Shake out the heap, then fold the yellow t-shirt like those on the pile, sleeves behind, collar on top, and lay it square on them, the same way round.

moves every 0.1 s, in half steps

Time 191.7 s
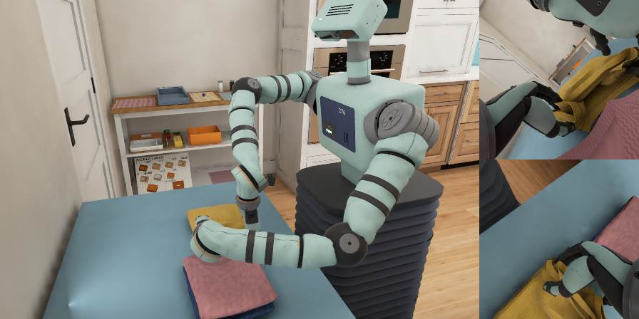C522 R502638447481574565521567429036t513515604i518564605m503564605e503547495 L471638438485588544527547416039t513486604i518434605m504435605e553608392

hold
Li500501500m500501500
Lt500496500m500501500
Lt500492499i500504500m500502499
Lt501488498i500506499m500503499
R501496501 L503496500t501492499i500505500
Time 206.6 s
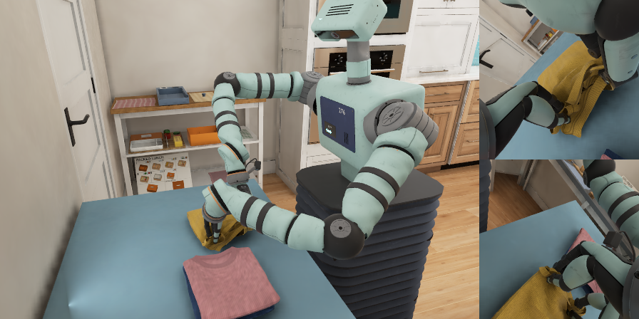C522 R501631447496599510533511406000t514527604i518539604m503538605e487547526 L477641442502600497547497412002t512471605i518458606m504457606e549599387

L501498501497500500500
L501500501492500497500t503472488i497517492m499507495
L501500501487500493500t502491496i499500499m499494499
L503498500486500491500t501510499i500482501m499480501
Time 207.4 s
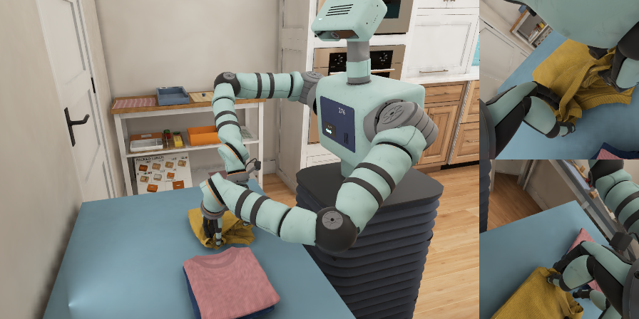C522 R501631447496599510533511406000t514527604i518539604m503538605e487547526 L478641441507599487546485413039t513487604i517436605m504436604e545596387

L504498496503500503500m500492500
L504498496506500503500t500499500i500495500
L506498494507500504500i500498501m500498501
L507498493508500506500i500501501m500500501
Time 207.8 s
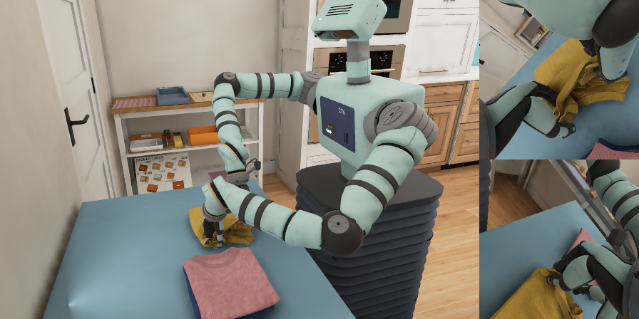C522 R501631447496599510533511406000t514527604i518539604m503538605e487547526 L479641440505599491546489412047t513487604i517427603m504428604e548597386

L506500494511500506500i500503501m500502501
L506502492515498507500i500504501m500504500
L506502492518498510500i501505501m500504500
L506502494520500511500i501505501m500504500
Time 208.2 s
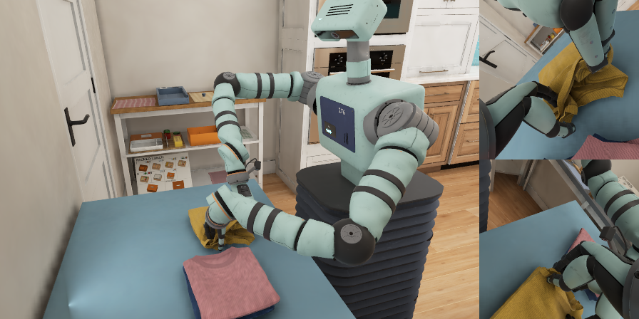C522 R501631447496599510533511406000t514527604i518539604m503538605e487547526 L479641438500600500547500412044t513487604i517431605m504430605e554601383

L504502496518502510500m500504501
L503500497514500509500
L501500501508500506500m500503500
L501500501504500501500
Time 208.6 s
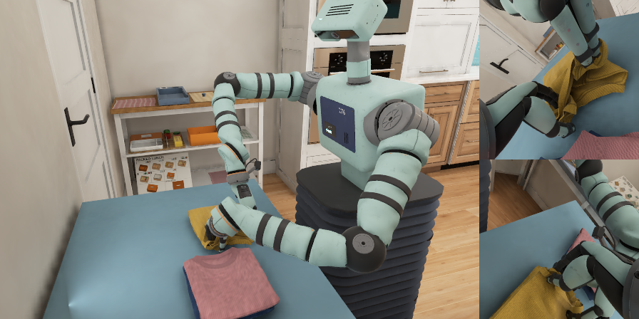C522 R501631447496599510533511406000t514527604i518539604m503538605e487547526 L480642438492599513546515413040t513487604i518435605m504434606e559605383

hold
Lm499501500
Lt500501500
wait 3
R501498501499500499500 L501496501501500501500m500500499
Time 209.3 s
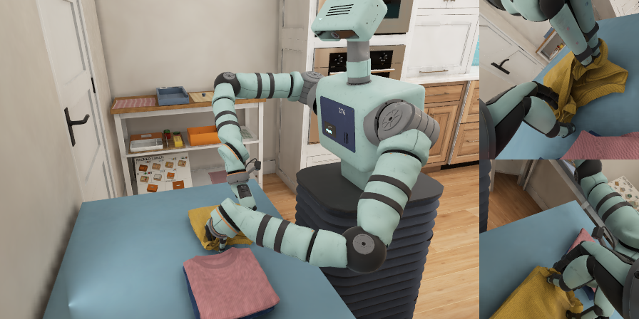C522 R501631447496599510533511406000t514527604i518539604m503538605e487547526 L480642438493599514546516413039t513487604i518435605m503435605e559605383

R499510507492502497500 L501494501507504504500t500504500i500497500m500496499
R497522511487502496500 L500490503511508506500t500505500
R500526511486502494500e494536525 L497490503511508506500
R500526508484502496500 L497492503511508506500t500503500m501499501
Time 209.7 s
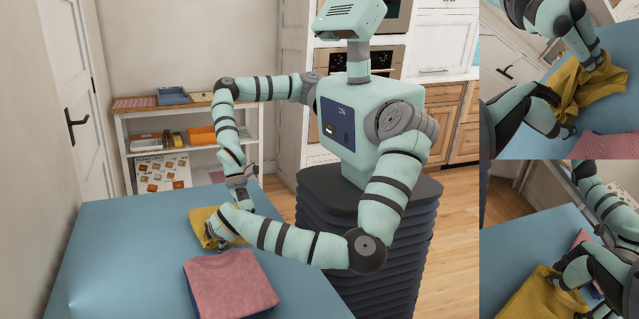C522 R501635448500600502532502405000t514527604i518539604m503538605e486553531 L479641438490597521542523412046t513491604i518432605m503432605e560606384

R500528506489502497500 L497494503507508504500t500501500
R501526504492500497500 L499496504504508501500t500499500
R503514503
hold
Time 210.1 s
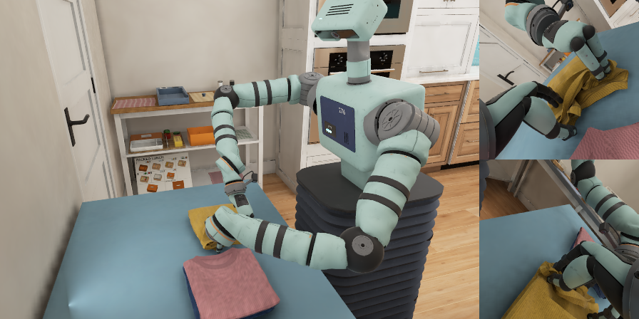C522 R500641449502600496531495405000t514527604i518539604m503537605e486560534 L478641439490596526537528411047t513491604i518432605m504431606e559606385

hold
hold
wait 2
R503500503492500497500t502525489i498486492m501494495 L501498501497500500500
R501500504484500496500t500509497i500505501m500510501
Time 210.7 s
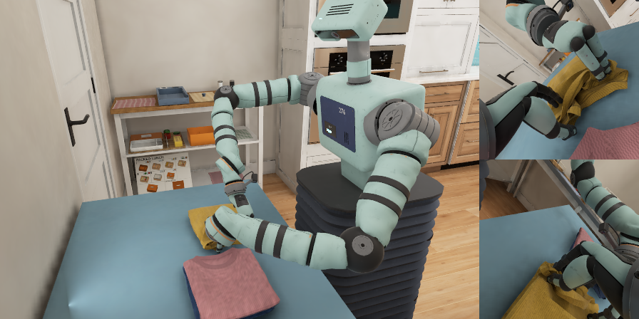C522 R501641449503600493531493405000t514527604i518539605m503538605e486561535 L478641438490596525537527411046t513490604i518432605m504431606e559606385

R500498506484500496500t499490500i500522501m500525501 L500498503496500499500
R501498504487500496500t499481501i500527501m500531502 L501498504496500499500
R503498503492502497500t499478501i499523499m500521499 L501498501496500499500
R503498500t499481499i500512499 L501498501
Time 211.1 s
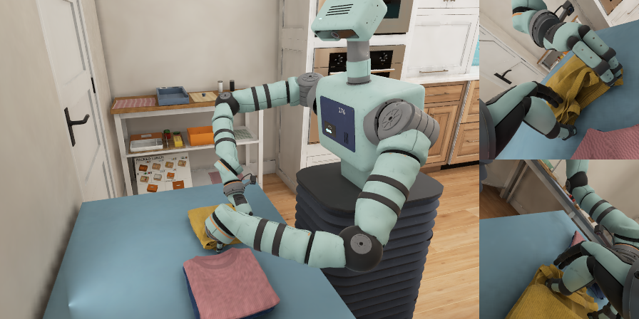C522 R500641449505599484530483406036t513517604i518565606m503567606e486567541 L478641439491597522537524410046t513490604i518432605m504431606e558606385

R504498499501500501500t500485499 L501498501497500500500
R504500496t500487499i500501500 L501500501496500499500
R504500496503500500500 L501500501496500499500
R504500496504500501500t500494500 L501498501496500499500
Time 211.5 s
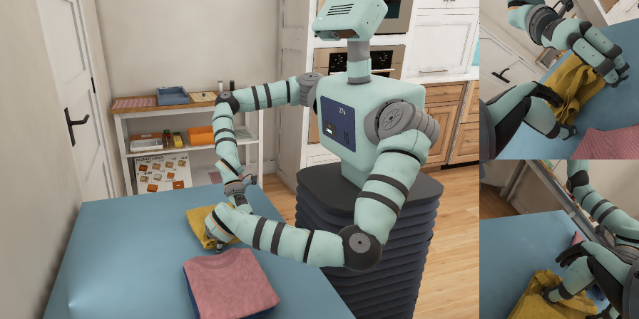C522 R501641448505599486531485406051t513505603i518569605m503569605e486566539 L478642439491598520537522410046t513490604i518432605m504431606e557605385

R506500494506500503500t500497500 L501498501
R506500494508500503500t499499500 L500500503497500497500
R506500494511500503500t500501501 L500500503496500499500
R504500493513500504500t500503501 L501500501496500499500
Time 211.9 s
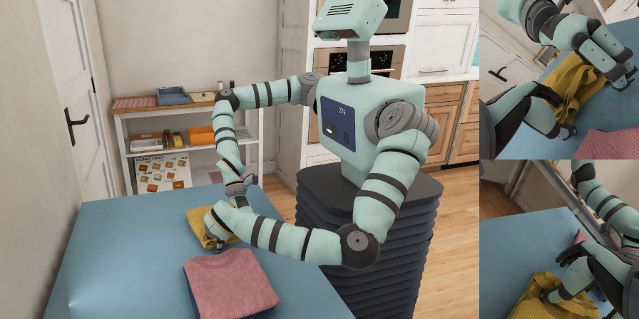C522 R501641447503600492531492405054t512502604i518569605m503569605e486562534 L478642439493598517538519409047t513491604i518432605m504431606e556604385

R506502492514500506500t500505501e505474459 L501500501496500499500
R504502493518500507500t500506500
R503502494518500507500t500506500 L501500501497500500500
R504504496517500506500t500506500 L501500501496500499500t500499500m499500500
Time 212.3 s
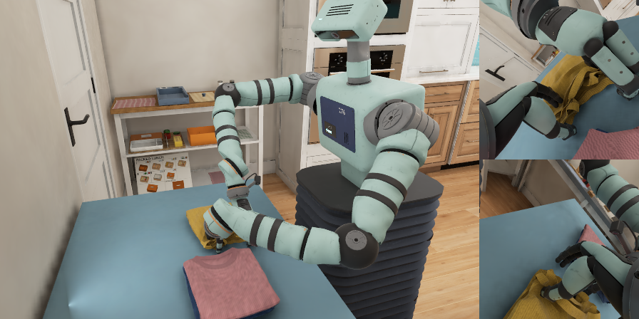C522 R502642445498600506531506405050t512507604i518569605m503569605e487556524 L478642439494599515538516409046t513490604i518432605m504431606e555604385

R503502497514500506500t500505500
R503500500510500504500 Lm499500499
R501500501506500503500t500504500
Ri500499500
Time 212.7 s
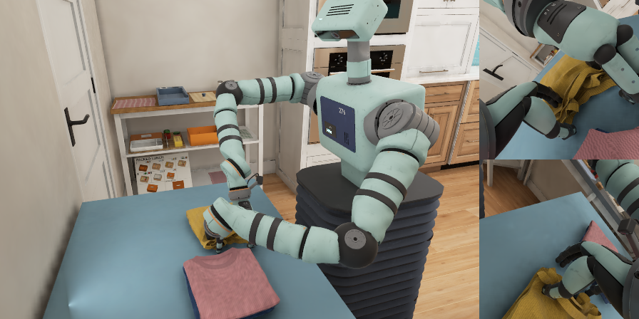C522 R502642445495599514531515406046t512510604i518569605m503569605e489553519 L478642439494599513538515409046t513489604i518432605m503431605e555603385

Li499499500
Lt500501500m501501500
hold
Lm501501501
hold
Rt501501500
Rt501500501 Li501500500
hold
Lm499500500
Ri501499501
Lt499500501i500501500m500501500
R501502504500500500500t500504499i500495500m500495500 L501500501t500495500i500505500m500505500
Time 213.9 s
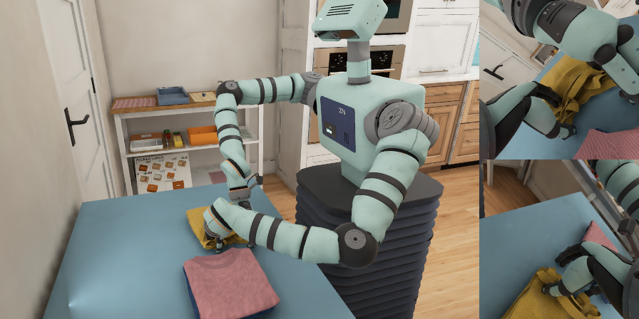C522 R502642445495599514531515406045t513511605i518569606m503569605e489553519 L478642439494599513538515409046t513490605i518431605m503431605e555603385

R501504504499500499500 L501502504497500500500
R501504507t500504499m500495500 L500502506i500505500m500505500
R500504508t500504500i500495500m500495500 L499502507t500495500i500505500m500506500
R499502507501500501500t500504500i500495500m500496500 L500502506503500500500t500496500i500505500
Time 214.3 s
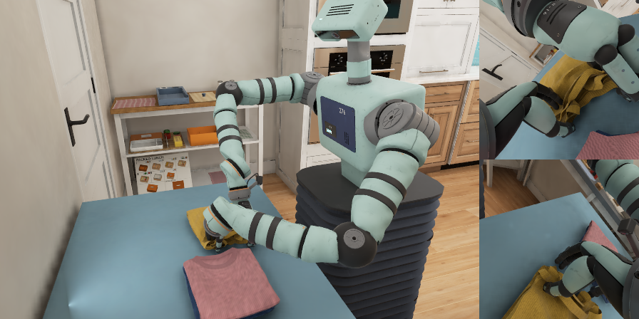C522 R502642445496599513531514406037t513514604i518565605m503563605e489554520 L478642439494599512538514409036t513486604i518437605m503437605e555603385

R500502508503500503500t500504500i500495500m500496500 L500502506t500496500i500505500m500505500
R500502508504500501500t500504500i500495500m500496500 L499502504503500500500t500496500i500506500m500505500
R500502508504500501500t500504500i500495500m500496500 L499502504504500501500t500495500i500506500m500505500
R497502508506498503500t500504500i500495500m500496500 L499502507506500503500t500495500i500506500m500505500
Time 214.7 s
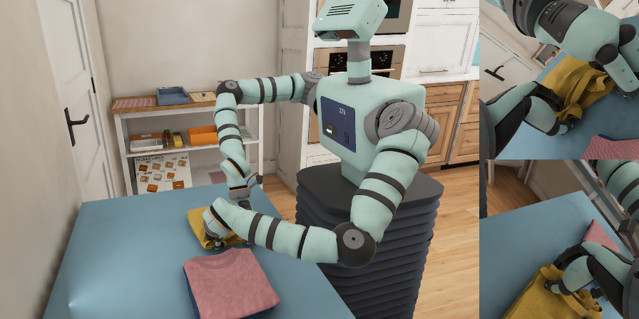C522 R502642446495599516530516406028t512519604i518560605m504558605e489553520 L478642440494599516538517409028t513482605i518443606m503442606e555604386

R497502508507498501500t500504500i500495500m500496500 L499502507506500503500t500495500i500506500m500506500
R500502508508500503500t500504500i500495500m500496500 L500502506506500503500t500494500i500506500m500506500
R500502508508500503500t500504500i500495500m500495500 L500502506508500503500t500494500i500507500m500506500
R497502508510500504500t500504500i500494500m500495500 L499504507510500504500t500494499i500507499m500506499
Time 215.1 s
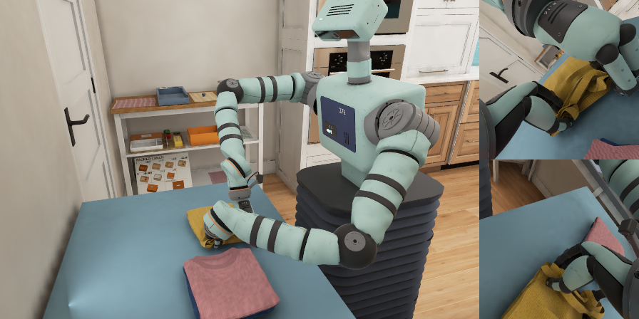C522 R501642448493597521530522407018t513523604i518555605m504553605e489552518 L477642441491597521537522410017t513478605i518449606m503447606e556606387

R497502508513500504500t500504500i500494500m500495500 L499504507511500506500t500493499i500508499m500506499
R500504508516500504500t500504500i500494500m500495500 L500504506515500507500i500507500m500506500
R501504507518500507500t500505500i500494500m500495500 L499504504518500507500t499496500i500506499m500505500
R499502507517500506500t500506500i500494500m500495500 L500504506515500507500t499495500i500507499m500506500
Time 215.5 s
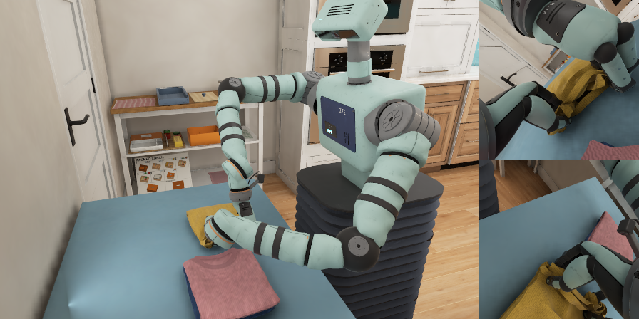C522 R501643449489594532529534411010t513525605i518548606m503547605e491550513 L477642443487594532536534413007t514474605i518456606m503453606e558609389

R499504507511500503500t500507500i500494500m500495500 L500506506510500504500t499500500m500506499
R499504507t500503499i500493498m500494499 Li499506498m500507499
R499504507501500501500i500497499m500493499 L499508507i499502499m501508498
Rt500508498i499496499m500498499 L500508506500500500500t500486496i498509496m501505497
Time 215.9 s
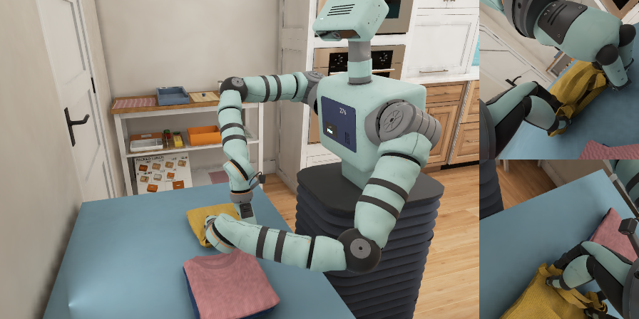C522 R501643449488592537528539412007t513523606i518544606m503542606e492549511 L476642443485592536535539415005t513475605i518459605m503457607e559610389

Rt501520494i499490496m501496497 Lt502475491i498515493m501507495
Rt503530489i498484493m501493495 Lt503468486i498519490m501509494
Rt504535485i498480490m501491494
Ri497481490
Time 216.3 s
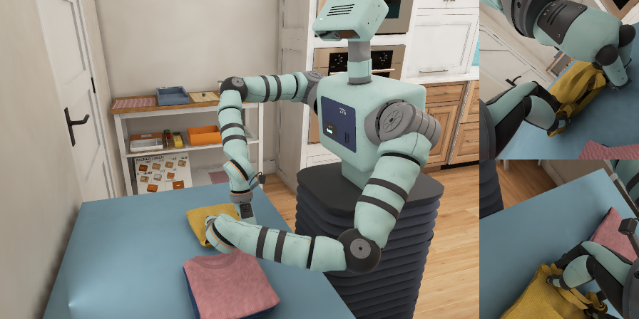C522 R500643450488592538528540413004t513526605i518543606m505542605e492549511 L477642443485592536535539415002t513473605i517460605m505459605e559610389

hold
hold
hold
hold
R501502504
hold
hold
hold
hold
L500506503
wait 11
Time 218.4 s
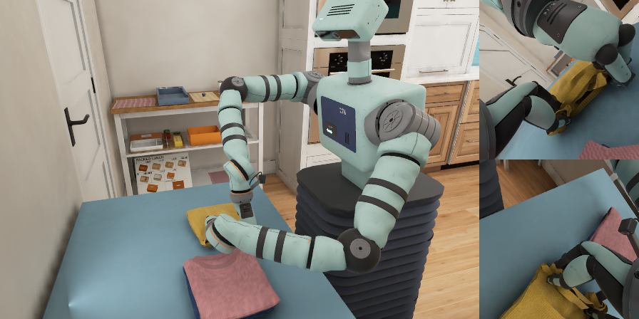C522 R500643450487592538528540413003t513527605i518543606m507543605e493549511 L476642443485592536535539415001t513473604i517460605m506459605e559611390

R501492504496500499500 L500496503496502499500
R500482506492500497500 L500486503493502499500
R500472506489500494500e490486527 L499474504492502497500
R501466507487500496500 L500466506487504496500
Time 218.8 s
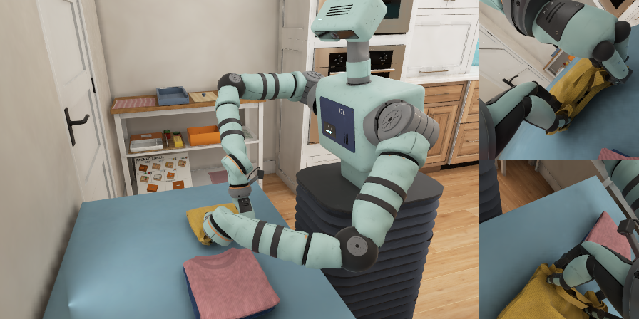C522 R500639450490594532529533410003t513527605i518543606m507543605e491546514 L476639443488594531535533412001t513473604i517460605m506459605e557608388

R503462506487498496500 L501462504486504494500
R503462506486498494500 L500460503486504494500
R503464506486500494500 L500460503487504496500
R501466507487500496500 L500464503487504496500
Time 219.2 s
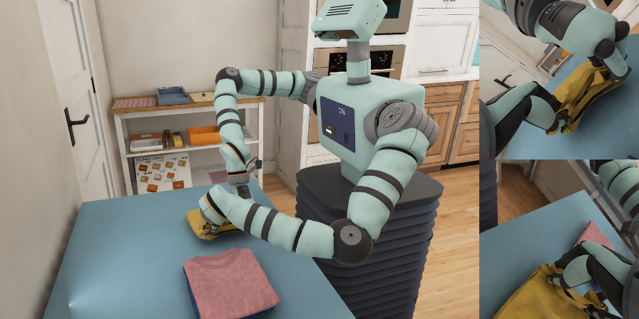C522 R500631451493597522531523408003t513527605i518543606m507543605e489543522 L476631443492597521533523408001t513473604i517460605m506459605e552601385

R501470504489500497500 L501470504490504496500
R501476504492500497500 L501476504492502497500
R501484504 L501484501
R503494503499500499500
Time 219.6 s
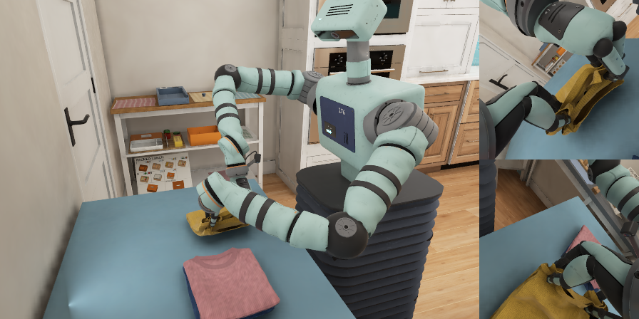C522 R500627451494598517531518407003t513528605i518543606m507543605e488541526 L476627444494599516532517407001t513473604i517460605m506459605e549597384

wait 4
R504498501
hold
hold
R503498503
hold
hold
R503496503 L501496501
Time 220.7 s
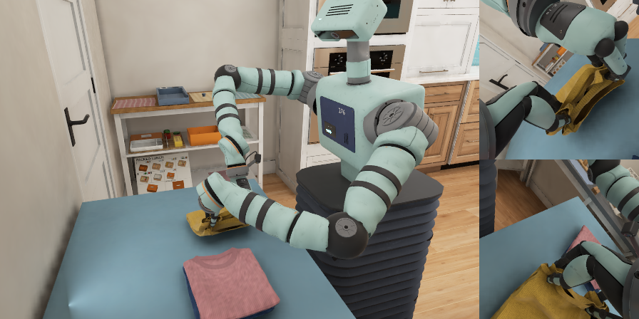C522 R500627451495598517531518407003t513528605i518543606m507543605e488541526 L476627444494598516532517407001t513473604i517460605m506459605e549597384

R501488504 L500486503
R500478506497500500500 L500476506499502499500
R500472506 L500472508
R501470507497500500500 L499470507497500500500
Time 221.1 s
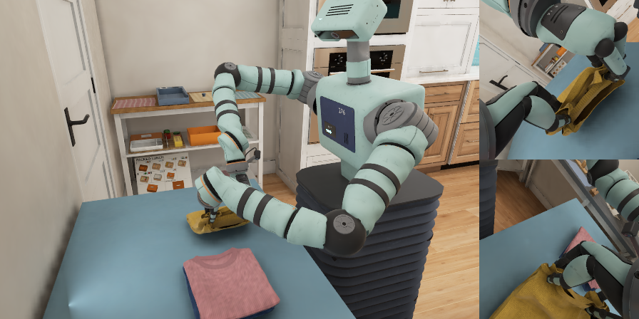C522 R500624452495599516531517406003t513528605i518543606m507543605e488539529 L476623444495599516532517407001t513473604i517460605m506459605e548594384

R501468507496500499500e500488514 L499468507496500499500
R499466507e500486517 L499466507
R499462507497500497500e500488517 L500462506497500500500
R500460506e500488520 L499460504496500499500
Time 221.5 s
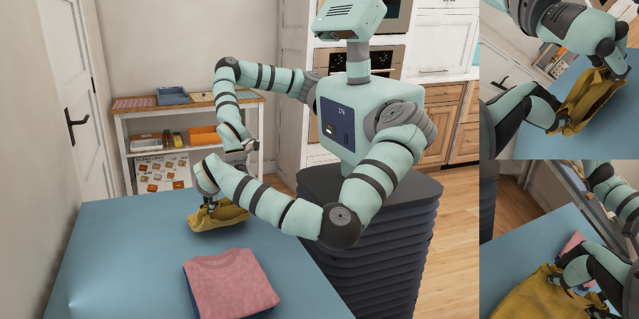C522 R500616453496599513531514406003t513528605i518543606m507543605e488535532 L475616445495599513532514406001t513473604i517460605m506459605e545590383

R501458504497498500500 L499458504496500499500
R500456503496498499500 L500454503496500499500
R500454503496500499500 L501452501
R500452503496500499500 L501452501497500500500
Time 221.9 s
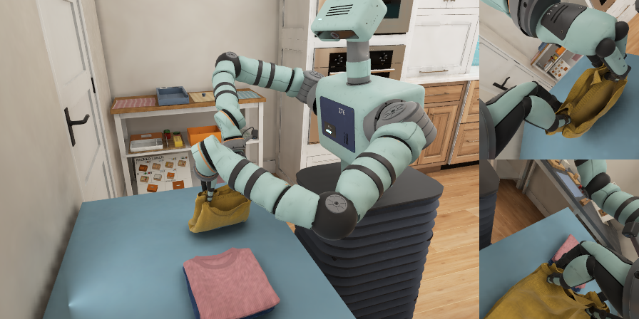C522 R499607453496599511532511406003t513528605i518543606m507543605e489532536 L475607446496599511532511406001t513473604i517460605m506459605e542583382

R500450503496500499500 L500450500496500499500
R500452503496500499500 L499450501496500499500
R500454503496500499500 L499454501496500499500
R500456500 L499456501496500499500
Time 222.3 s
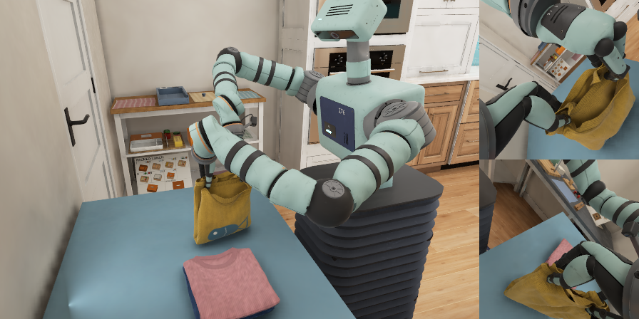C522 R499597453497600507532508406003t514528605i518543606m507543605e489528541 L474597446497600508533508406001t513473604i517460605m506459605e539576382

R500460497497500497500e504488504 L499460496
R499464493 L500462492499500499500
R502466487497500500500 L502464487497500500500
R503470486497500500500 L502470484497500500500
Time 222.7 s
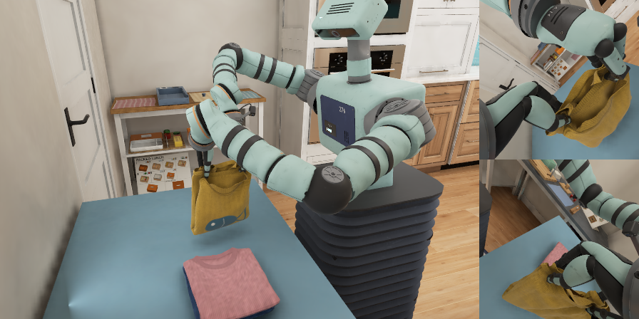C522 R498589451498600506532506405003t514528605i518543606m507543605e491525540 L474589444498600505533506406001t513473604i517460605m506459605e538569381

R500472486 L500472483
R499474484497500500500 L500474483499500499500
R502476484 L502476484
R503478486499500499500 L502476487497500500500
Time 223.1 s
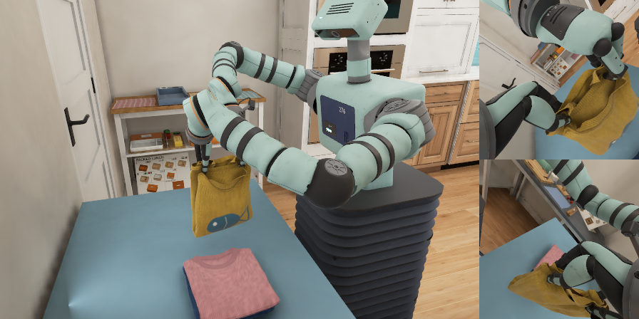C522 R498584447498600504532505405003t514528605i518543606m507543605e491524538 L474584439499600504533505406001t513473604i517460605m506459605e538566380

R501484493 L501484493
hold
R503498503
hold
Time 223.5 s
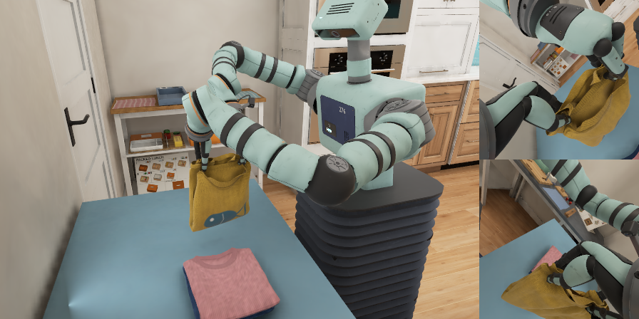C522 R498582446499600504532504405003t514528605i518543606m507543605e491524537 L473582438499600504533504406001t513473604i517460605m506459605e538564380

hold
hold
hold
hold
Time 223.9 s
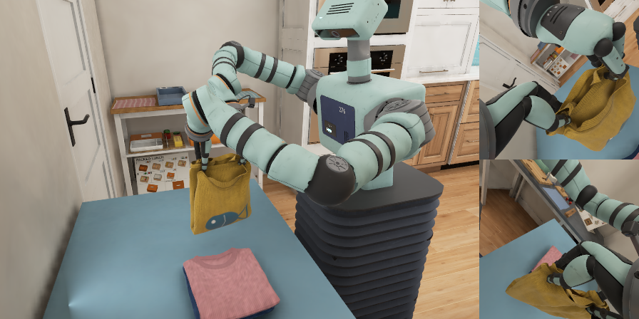C522 R498582446499600504532504405003t514528605i518543606m507543605e491524537 L474582438499600504533504406001t513473604i517460605m506459605e538564380

hold
hold
hold
hold
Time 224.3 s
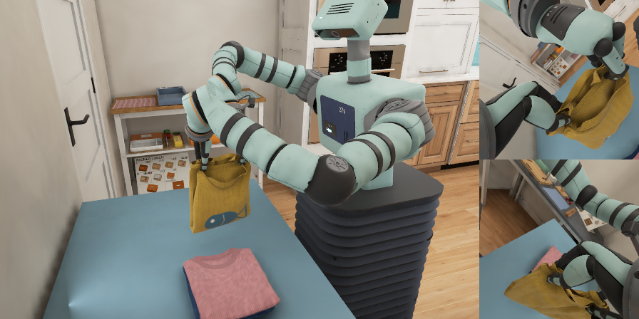C522 R498582446499600504532504405003t514528605i518543606m507543605e491524537 L473582438499600504533504406001t513473604i517460605m506459605e538564380

hold
hold
hold
hold
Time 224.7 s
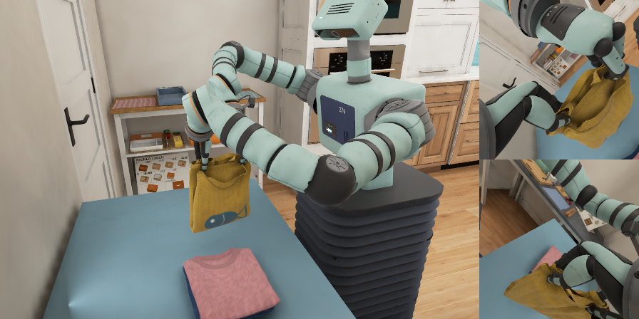C522 R498582446499600504532504405003t514528605i518543606m507543605e491524537 L473582438499600504533504406001t513473604i517460605m506459605e538564380

hold
hold
hold
hold
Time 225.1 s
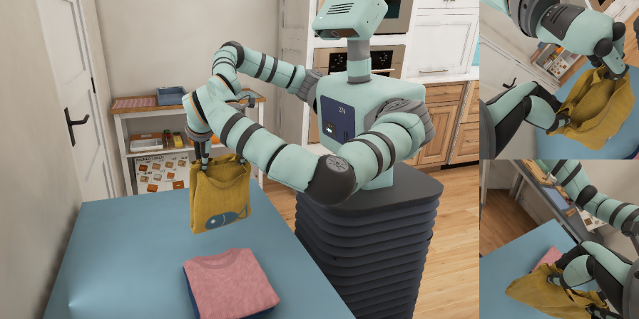C522 R498582446499600504532504405003t514528605i518543606m507543605e491524537 L473582438499600504533504406001t513473604i517460605m506459605e538564380

hold
hold
hold
hold
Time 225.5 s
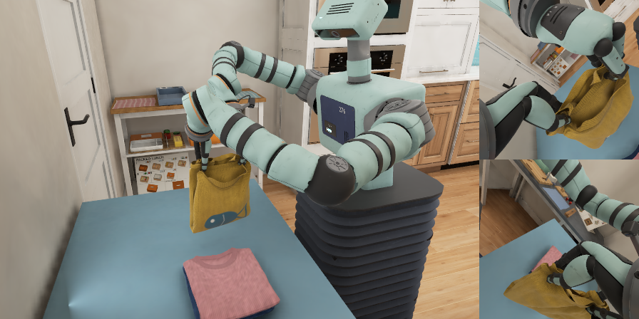C522 R498582446499600504532504405003t514528605i518543606m507543605e491524537 L473582438499600504533504406001t513473604i517460605m506459605e538564380

hold
hold
hold
hold
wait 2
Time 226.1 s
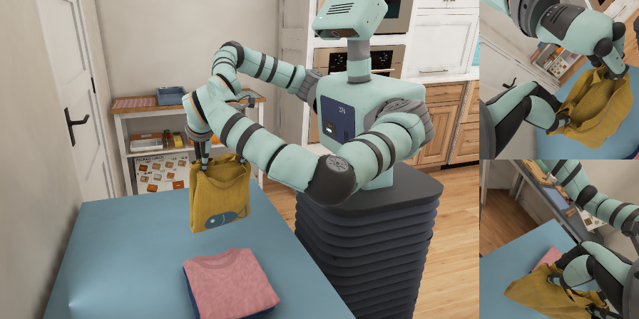C522 R498582446499600504532504405003t514528605i518543606m507543605e491524537 L473582438499600504533504406001t513473604i517460605m506459605e538564380

R504488490 L503488489
R506480477497500500500 L506480477499500499500
R509478472 L509476472
R509478472 L509478469497500500500e501494493
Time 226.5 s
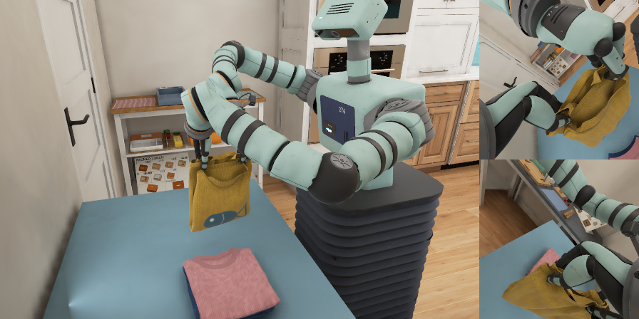C522 R498579442499600503532503405003t514528605i518543606m507543605e492523534 L474579434499600503533503406001t513473604i517460605m506459605e539562378

R509480466497498500500e506498466 L509480466e507496490
R507484462 L509484463
R512488458 L510488456
R513494453 L512494452499502499500
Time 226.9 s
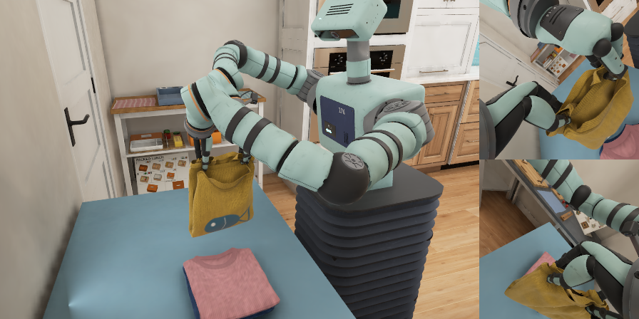C522 R500577433500600502533502406003t514528605i518543606m507543605e494523526 L476576425499600502533502406001t513473604i517460605m506459605e543561375

R512496452497500500500 L512494449
R510496451 L509496449497500500500
R509496449 L509496449
R510496451497500500500e512528449 L510496451e504498493
